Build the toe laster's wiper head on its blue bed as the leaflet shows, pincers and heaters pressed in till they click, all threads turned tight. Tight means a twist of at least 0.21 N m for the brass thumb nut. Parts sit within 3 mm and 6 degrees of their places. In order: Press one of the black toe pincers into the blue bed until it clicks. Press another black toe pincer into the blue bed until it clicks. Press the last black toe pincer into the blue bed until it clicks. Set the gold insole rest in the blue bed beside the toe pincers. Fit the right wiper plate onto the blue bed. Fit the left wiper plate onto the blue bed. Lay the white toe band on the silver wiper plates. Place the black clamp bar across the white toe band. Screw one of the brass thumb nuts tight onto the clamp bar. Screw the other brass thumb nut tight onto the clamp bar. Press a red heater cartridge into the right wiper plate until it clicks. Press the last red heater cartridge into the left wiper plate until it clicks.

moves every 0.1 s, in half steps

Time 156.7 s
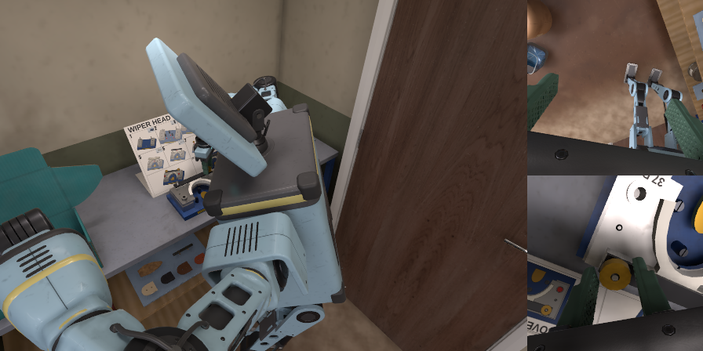C540 R448709501500600500489500401036e507641548 L417653319501600500504500600110e477599272

R500500500500400502500
R500500500500436500500
R500500500
R500500500500496500500
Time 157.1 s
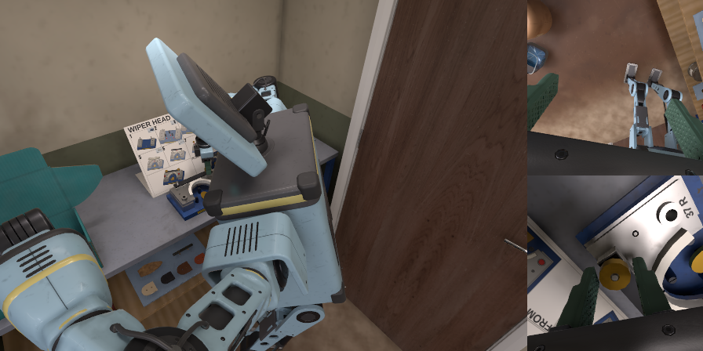C540 R448709501500600500527500404036e507641548 L417653319501600500504500600110e477599272

R500500500500500500464
hold
hold
hold
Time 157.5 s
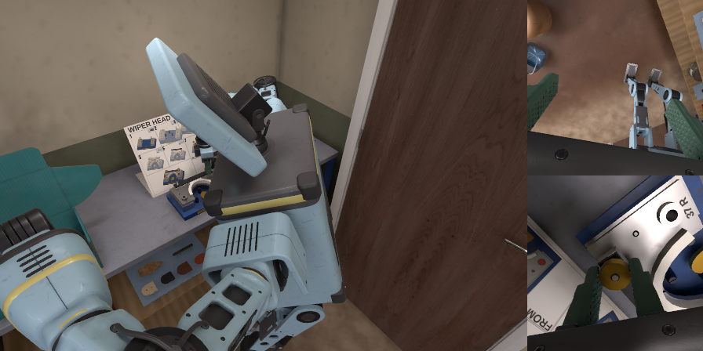C540 R448709501500600500527500404028e507641548 L417653319501600500504500600110e477599272

R500500500500508500500
R500500500500544500500
R500500500500582500500
R500500500500598500500
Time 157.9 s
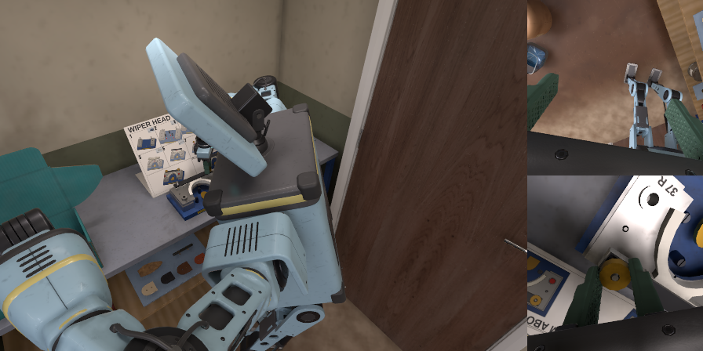C540 R448709501499600500486500401028e507641548 L417653319501600500504500600110e477599272

R500500500500602500500
R500500500500602500500
R500500500500604500500
R500500500500604500500
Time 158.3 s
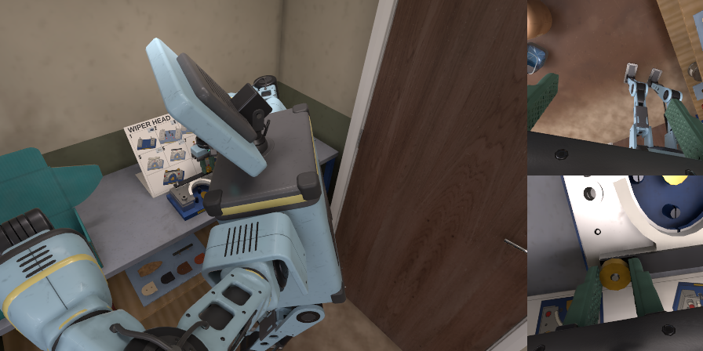C540 R448709501499600500427499431028e507641548 L417653319501600500504500600110e477599272

R500500500500602500500
R500500500500602500500
R500500500500604500500
R500500500500604500500e502508500 Le500500500
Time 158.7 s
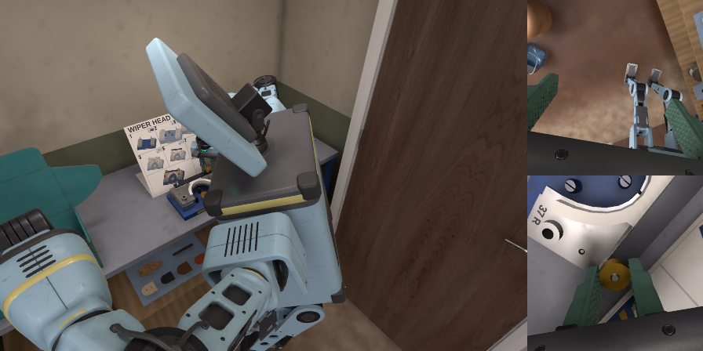C540 R448709501499600500400499501028e507640548 L417653319501600500504500600110e477599272

R500500500500602500500
R500500500498608500500
R500500500498606500500
R500500500500604498500
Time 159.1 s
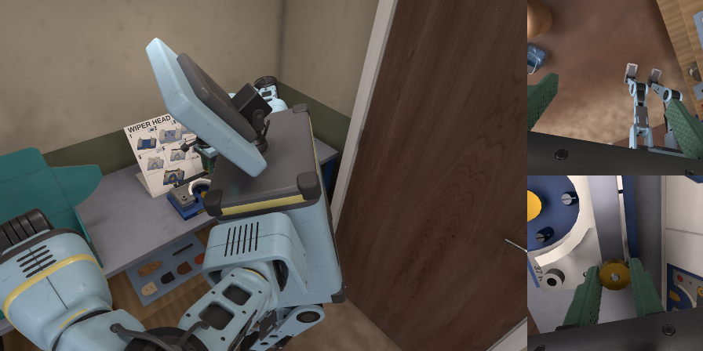C540 R448709501499600500436499577028e508641548 L417653319501600500504500600110e477599272

R500500500500604498500
R500500500500602500500
R500500500500602500500
R500500500500604500500
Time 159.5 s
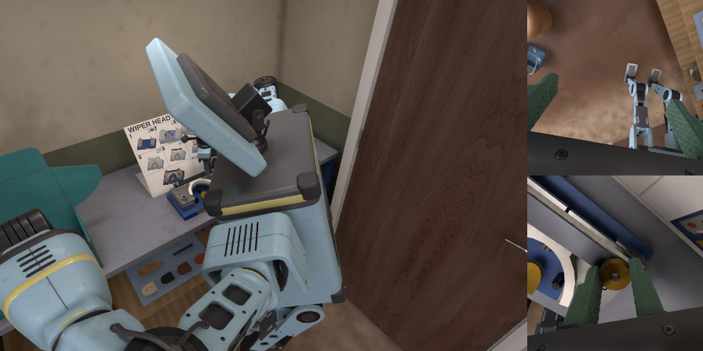C540 R448709501499600501498499600028e507641548 L417653319501600500504500600110e477599272

R500500500500604500500
R500500500500602500500
R500500500500602500500
R500500500500604500500
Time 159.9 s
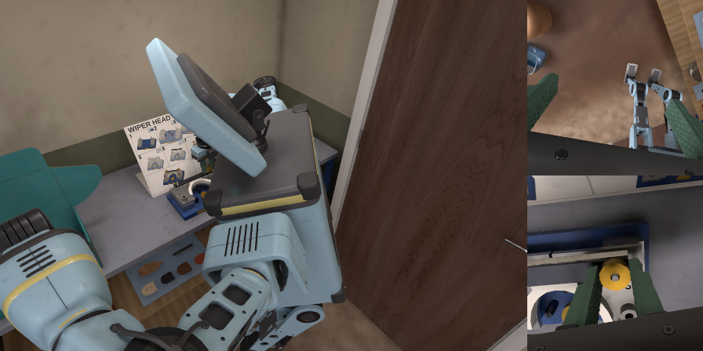C540 R448709501499600501569500573028e507641548 L417653319501600500504500600110e477599272

R500500500500596500500
R500500500500560500500
hold
R500500500498504500500
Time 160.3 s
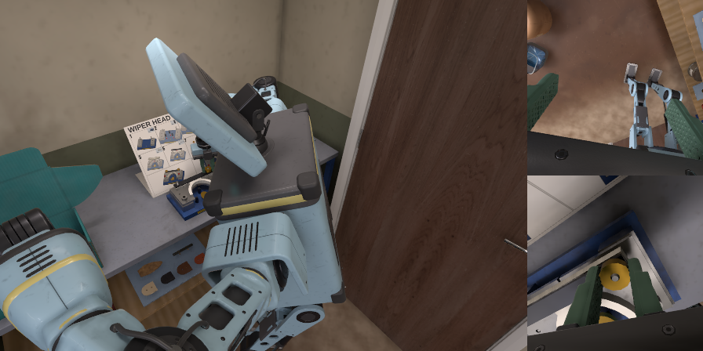C540 R448709501499600501594500535027e507641548 L417653319501600500504500600110e477599272

hold
R500500500500502500500
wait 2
R500500500500526500500
R500500500500548500500
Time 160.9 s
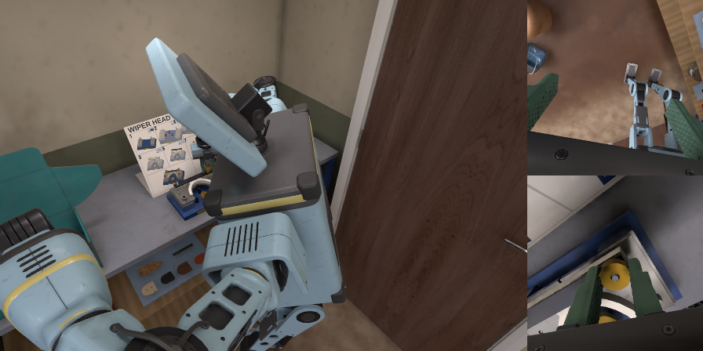C540 R448709501499600500596501528027e507641548 L417653319501600500504500600110e477599272

R500500500500536500500
hold
hold
R500500500500504500512
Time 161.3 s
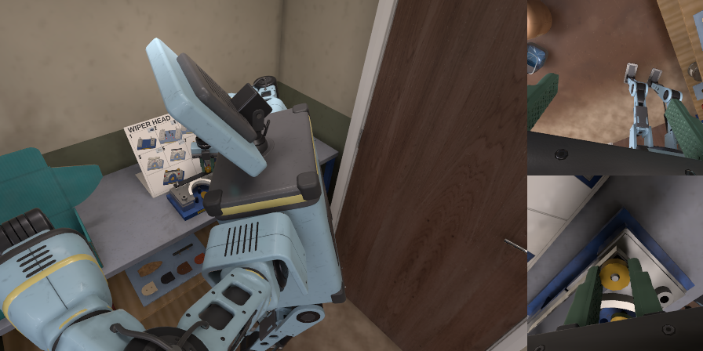C540 R448709501499600500599501514027e507641548 L417653319501600500504500600110e477599272

hold
hold
hold
hold
hold
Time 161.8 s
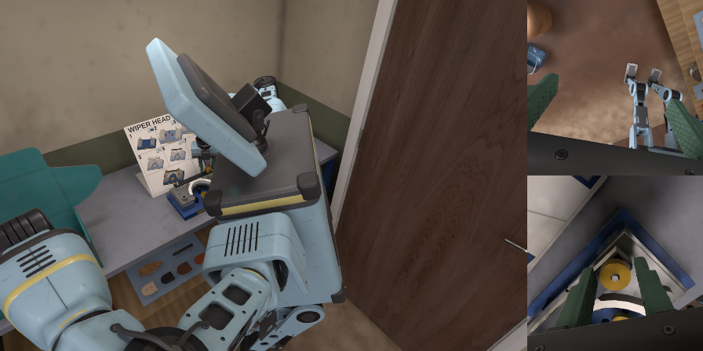C540 R448709501499600500599501512039e507641548 L417653319501600500504500600110e477599272

R507476509500502500500
R518454522500504500503e542482500
R540460546500512500500
R559482570500518500500
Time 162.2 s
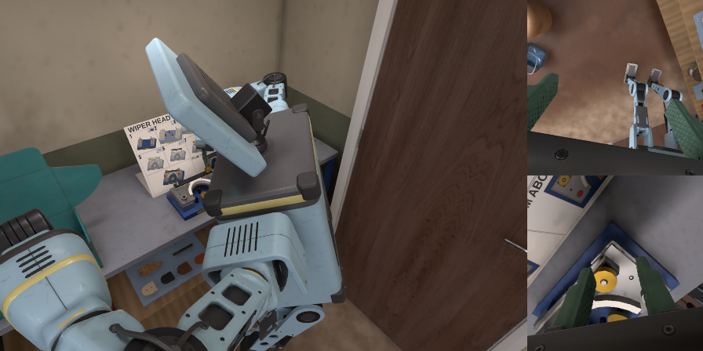C540 R452703506499600500600501508042e516637548 L416653319501600500504500600110e477599272

R570494583500520500500
R570498585500520500500
R570500585500522500500e599460457
R568500583500522500500e587470456
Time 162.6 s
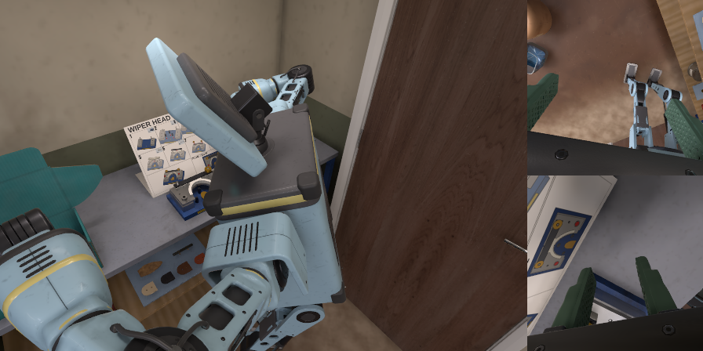C540 R469702526499600500599501490042e540626540 L417653319501600500504500600110e477599272

R568498583500520500500e577474455
R570500583500520500500e562478458
R570500583500520498500e552484461
R570500585500520498500e544490466
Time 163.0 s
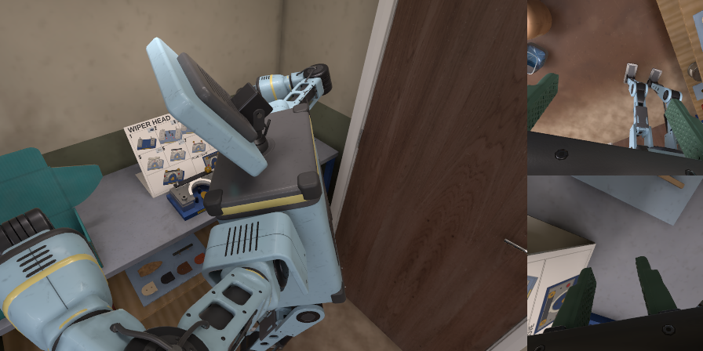C540 R485702544499600500597501475042e555621531 L417653319501600500504500600110e477598272

R570500585500522500500e537494470
R570498585500522500500e531496475
R570500583500520500500e522502482
R570500583502520500500e517504486
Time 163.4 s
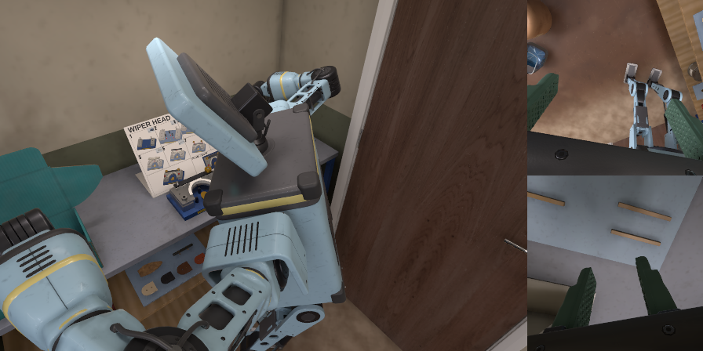C540 R500702563499600499592501460042e561621525 L417653319501600500504500600110e477599272

R572500582502522498500e513506491
R573500580500522498500e509510495
R577500576500520500500
R581500572500520500500
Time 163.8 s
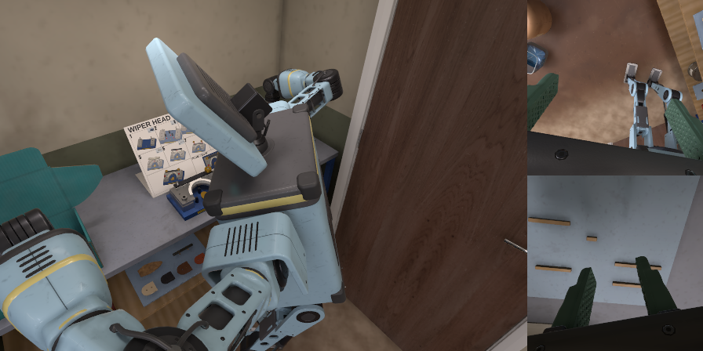C540 R517702580499600499584501446042e564623524 L417653319501600500504500600110e477599272

R588500567502522498500
R590500561502520498500
R595498552500520500500
R596500544500520500500
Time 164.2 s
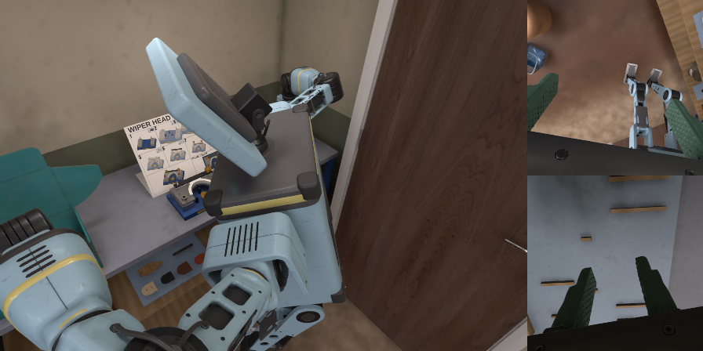C540 R537702592498600499575501433042e565626524 L417653319501600500504500600110e477599272

R601504538500520498500
R599512532500518498500
R588536527502516500500
R570564521502512498500
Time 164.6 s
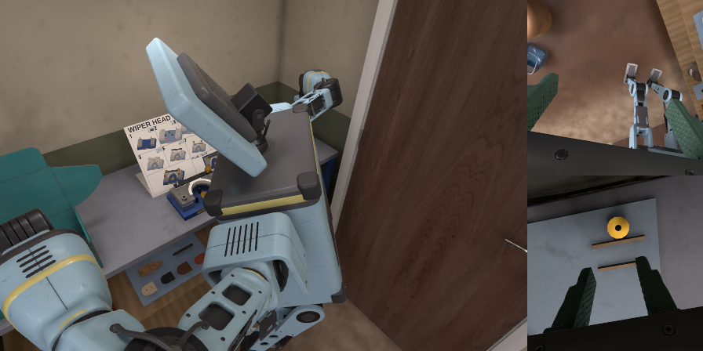C540 R555706598498600499566501425042e565632524 L417653319501600500504500600110e477599272

R543576514500508498500
R517572508
R504544502
R498514500
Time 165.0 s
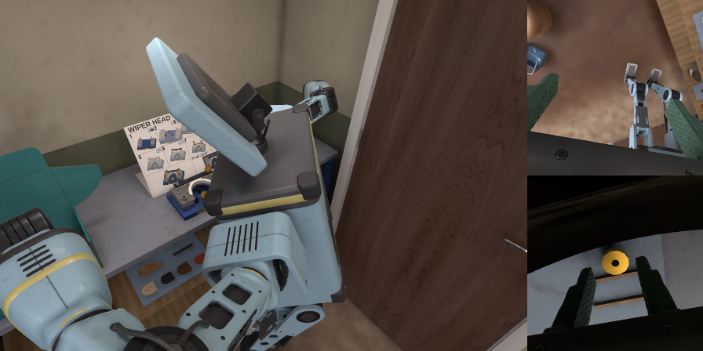C540 R561720600499600499563500423042e563641527 L417653320501600500504500600110e477599272

hold
hold
R502514500
R502530502502500498500
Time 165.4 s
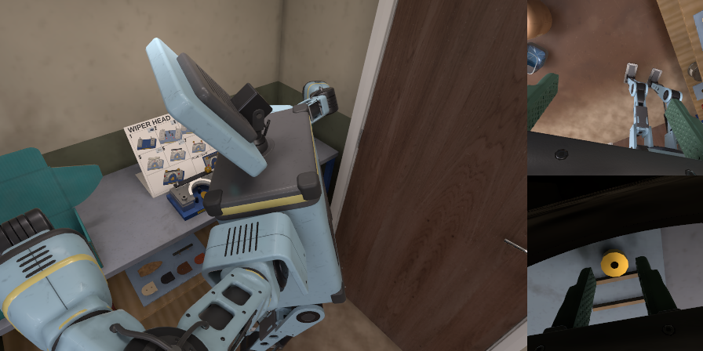C540 R561722599499600499563500423042e563641527 L417653319501600500504500600110e477599272

R500534502
R500528500
R502518500
R500506500
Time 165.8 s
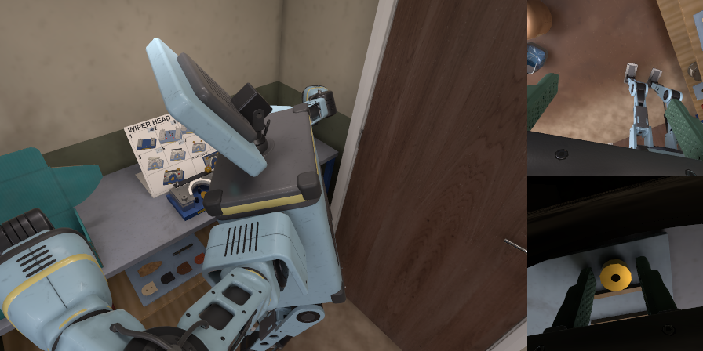C540 R561727600500600500563500423042e563645528 L417653319501600500504500600110e477599272

hold
R500500500500500500460
R500500500500502500460
R500500500500500500460
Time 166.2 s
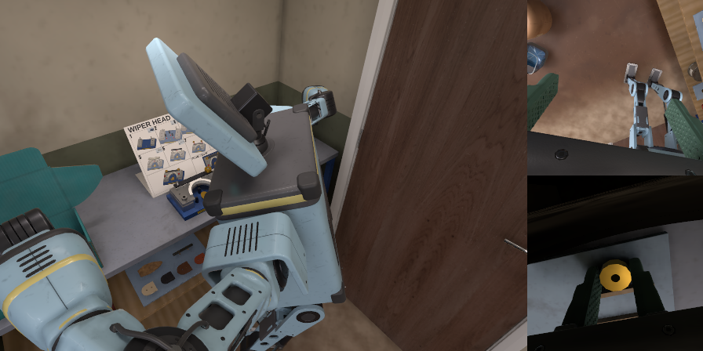C540 R561727600500600500563500422029e563645528 L417653319501600500504500600110e477599272

R500500500500500500500
hold
hold
R500478500
R498452500
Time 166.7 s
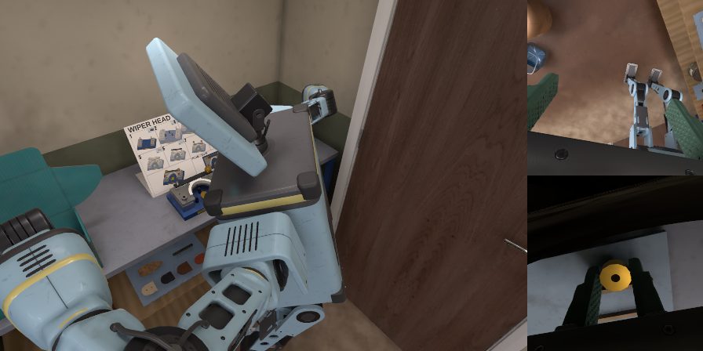C540 R561724600500600500563500422029e563644527 L417653320501600500504500600110e477599272

R490426497
R480410496
R456414496
R432428495
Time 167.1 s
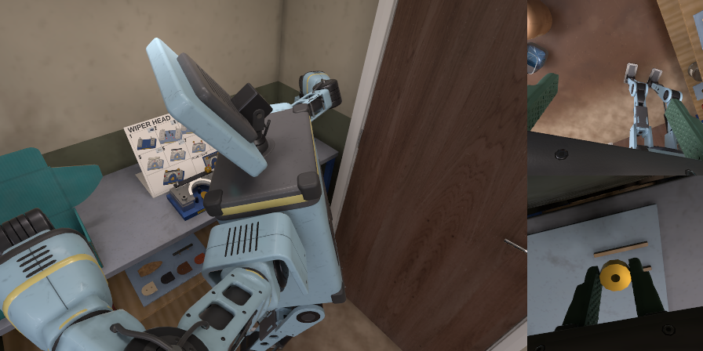C540 R554706599500600501563501422029e565633525 L417653319501600500504500600110e477599272

R412456493
R400480490498496502500
R395494484498486502500
R396498478500476500500
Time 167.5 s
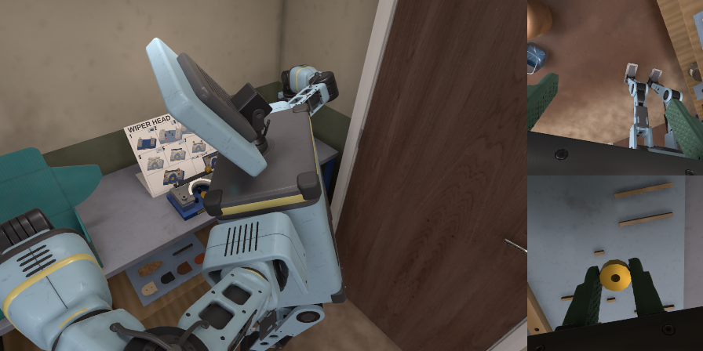C540 R533701596500600500568500427029e561627527 L417653319501600500504500600110e477599272

R399498468500462500500
R406498459500450502500
R412498453500440502500
R422498452500434502500e496504504
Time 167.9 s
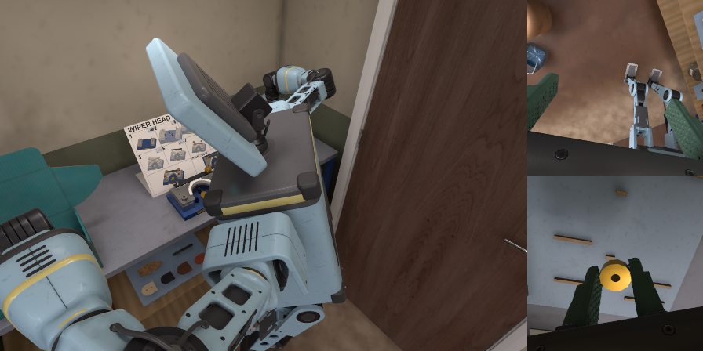C540 R515701589500600501588500453029e558624529 L417653319501600500504500600110e477599272

R432500451500430500500e498506504
R440500452500430500500
R448498453498432500500
R454498453498432500500
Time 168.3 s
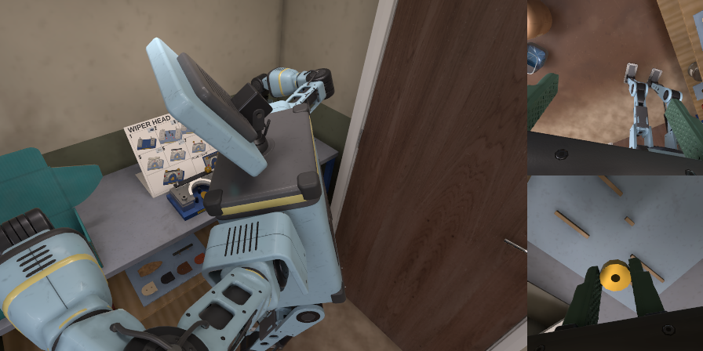C540 R500700577500600500599500510029e557625530 L417653319501600500504500600110e477598272

R459498452500432500500
R461498452500432502500e500508502
R462498454498432502500e500510504
R464500454498432500500e493506505
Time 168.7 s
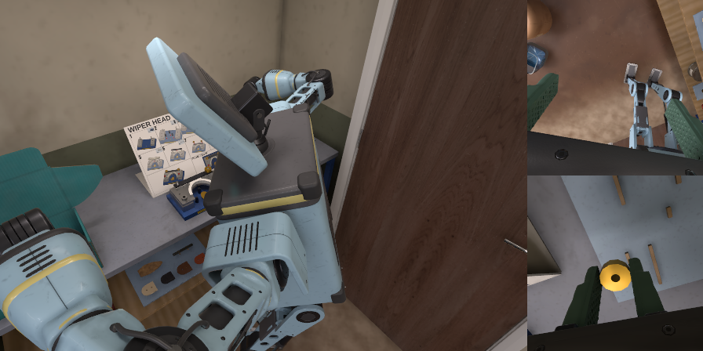C540 R492700567499600500581501559029e557626530 L417653319501600500504500600110e477598272

R464500454500432500500e491504507
R463500452500432500500e489506509
R462498454500432500500e489506511
R462500454500432500500e485506511
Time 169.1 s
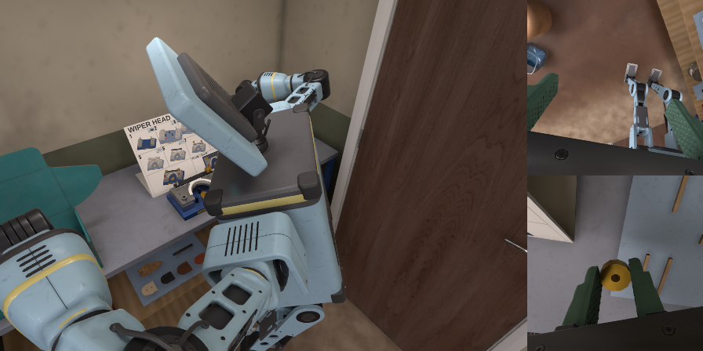C540 R484700557499600501541500591029e555627532 L417653319501600500504500600110e477598272

R463498452498432500500e483504512
R465498452498432500500e481506514
R462498454500430502500e481506514
R462500454500430500500e476508516
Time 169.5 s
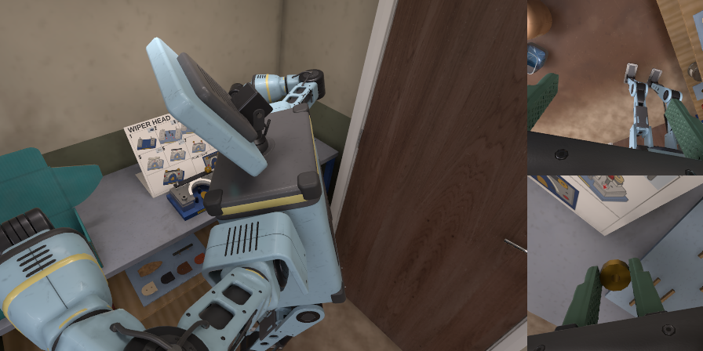C540 R475700547499600500490500599029e551628535 L417653319501600500504500600110e477598272

R465498452500432500500e470508517
R462498454500432500500e468508519
R462498454500432500500e468510519
R465500452500432500500
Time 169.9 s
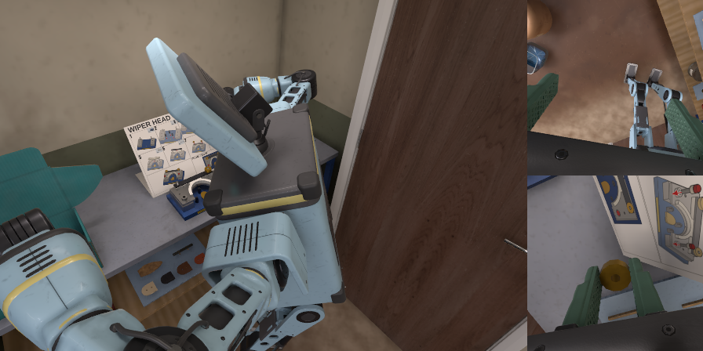C540 R467700536499600500441499581029e544630539 L417653319501600500504500600110e477599272

R463498452498432502500
R464498454498432500500
R464500454500432500500
R462500454500432500500
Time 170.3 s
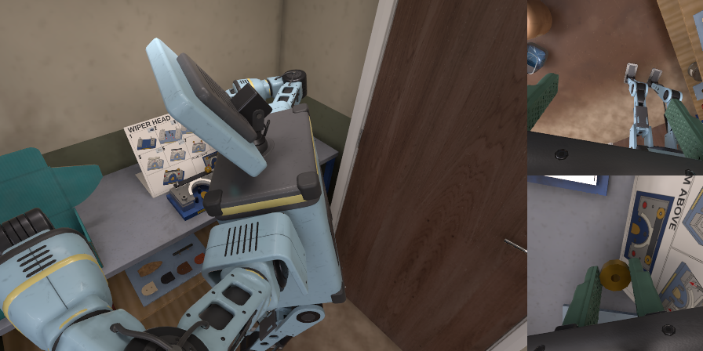C540 R460699528499600500412500547029e535632543 L417653319501600500504500600110e477599272

R463498452500432500500e448522519
R465498452500432500500e450524517
R462500454500432502500
R462500454500432500500
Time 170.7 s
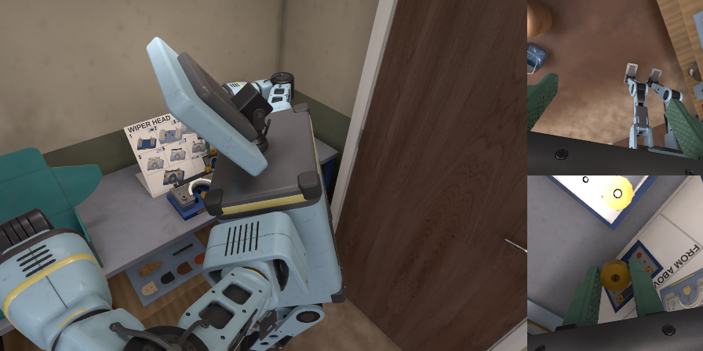C540 R451699516499600500400499491029e523636547 L417653319501600500504500600110e477598272

R462498454500432500500
R465498452500432500500
R465498452500430500500
R464500454500430500500
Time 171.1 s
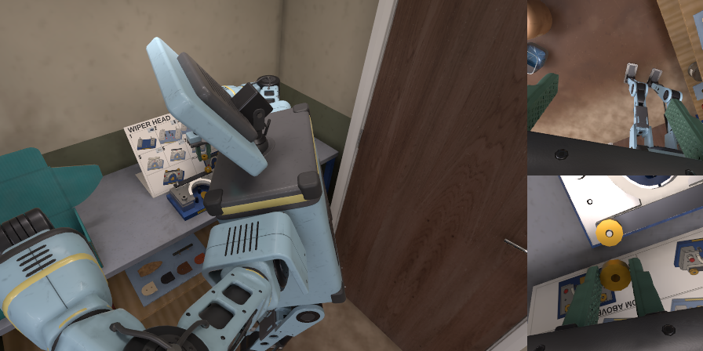C540 R443699506500600500419500442029e509640548 L417653319501600500504500600110e477598272

R462500454498432500500
R462498454498432500500
R463498452500432502500
R465500452500432502500
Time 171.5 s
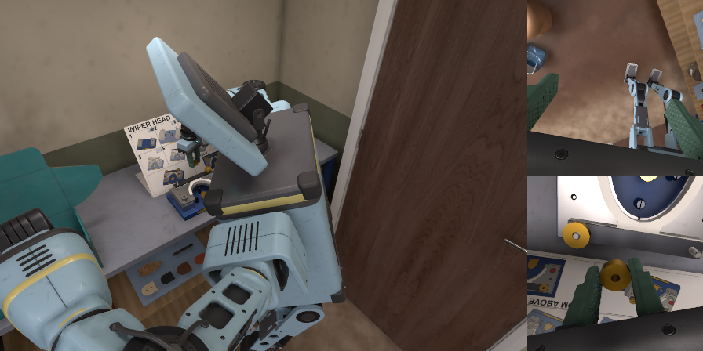C540 R435699496499600500458500409029e494645547 L417653319501600500504500600110e477598272

R465500452500432500500
R462498454500432500500e432512481
R462498454500432500500
R464500454500432500500
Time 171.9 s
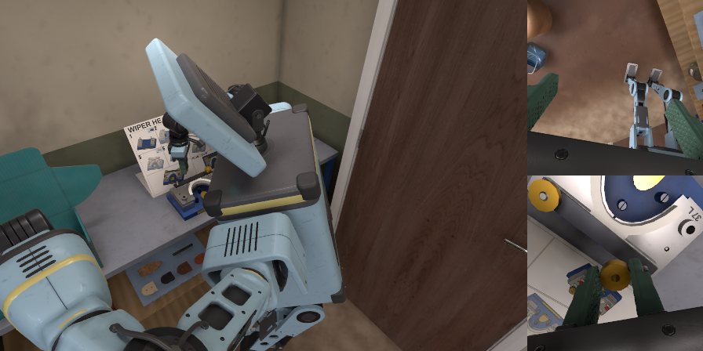C540 R427699486500600500509500400029e480648543 L417653319501600500504500600110e477599272

R466502458500438502500
R471508465500446500500
R482520476500464500500
R491528487500480500500
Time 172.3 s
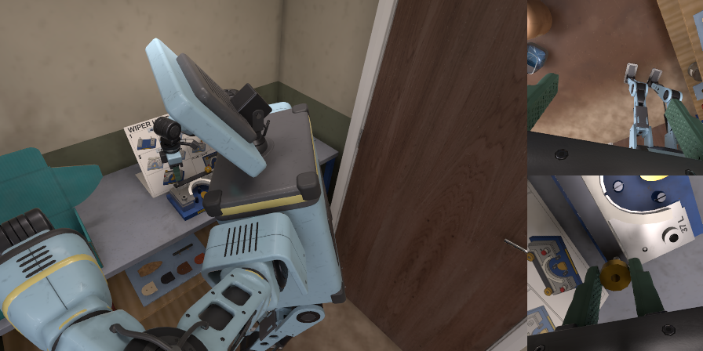C540 R422701479500600501542501409029e470651539 L416653319501600500504500600110e477599272

R496520496500490500500
hold
hold
hold
R498506500
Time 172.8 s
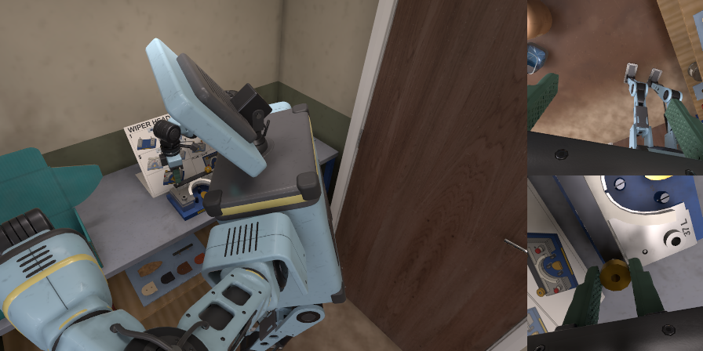C540 R421703479500600501545501410029e469652538 L417653319501600500504500600110e477599272

R498512500
R500516500
R500516500
R500516500
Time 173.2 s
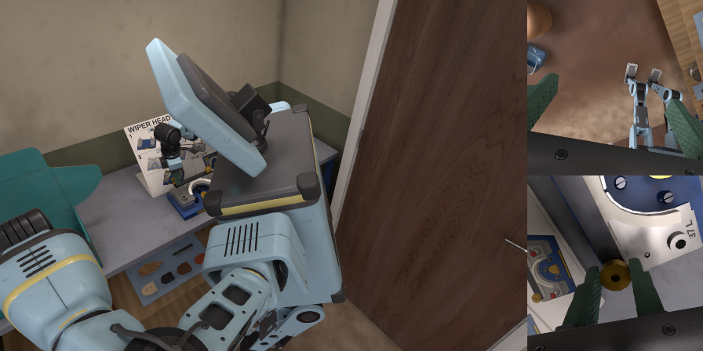C540 R421707479500600501545501410029e469654538 L417653319501600500504500600110e477599272

R500514500
R500510500
hold
hold
hold
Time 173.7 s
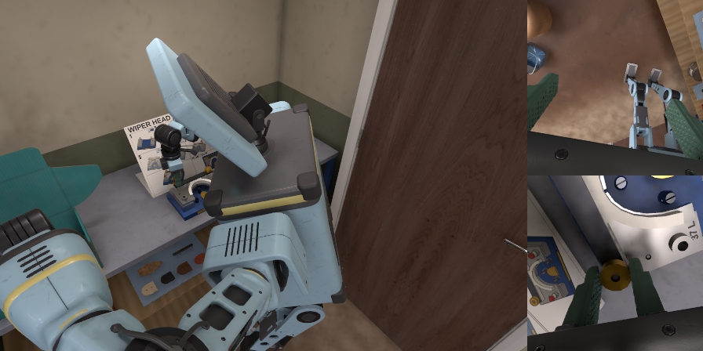C540 R421708479500600501545501410029e469654538 L417653319501600500504500600110e477599272

R500506500500546500500
R500506500500592500500
R500506500500608500500e502500500
R500506500500608500500
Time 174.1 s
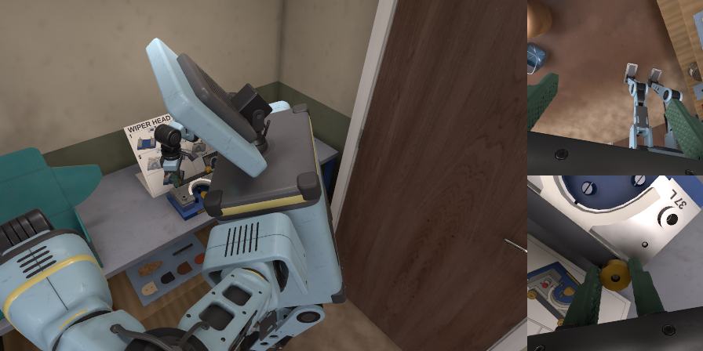C540 R421708479500600500494500400029e470654538 L417653319501600500504500600110e477599272

R500506500500610500500
R500504502502610500500
R500504502502610500500
R500504502502610500500e500500500
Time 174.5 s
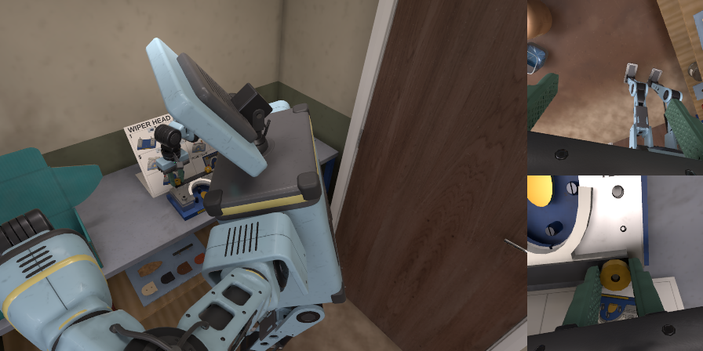C540 R421708478500600500423500436029e470656538 L417653319501600500504500600110e477599272

R500504502502610500500
R500504504500610500500
R502504504500610498500
R502504504502610498500
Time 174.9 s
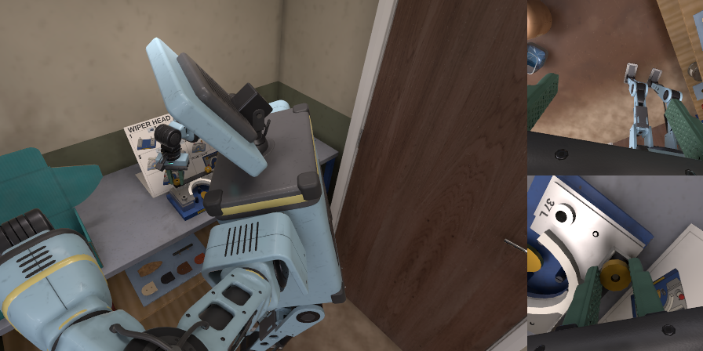C540 R421708478499600500401499511029e470656538 L417653319501600500504500600110e477598272

R502504504502610498500e500500500
R504504504502610498500
R504504502502610498500
R504504502500610498500
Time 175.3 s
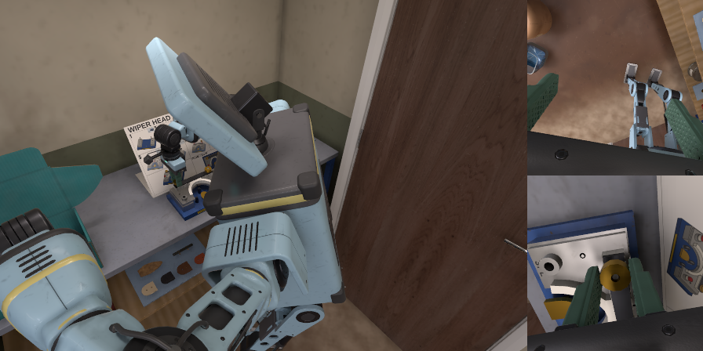C540 R420708478499600500440499580029e470657537 L416653319501600500504500600110e477598272

R504504502500610498500
R506504503502610498500
R506504501500610498500e500500500
R506504501500610498500
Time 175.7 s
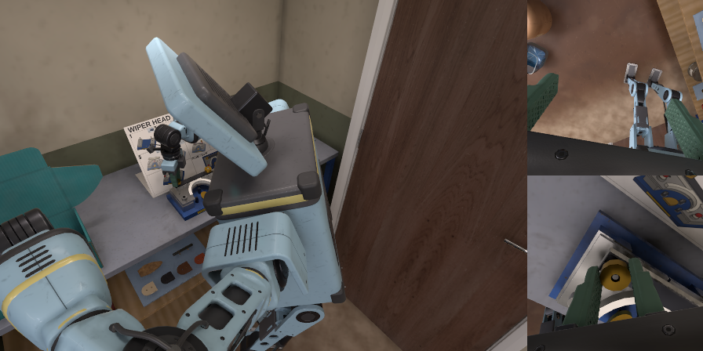C540 R420708479499600500517500599029e470658537 L416653319501600500504500600110e477598272

R506504501500610498500
R506502499500610498500
R504502498500608498500
R504502498500608498500e500502500
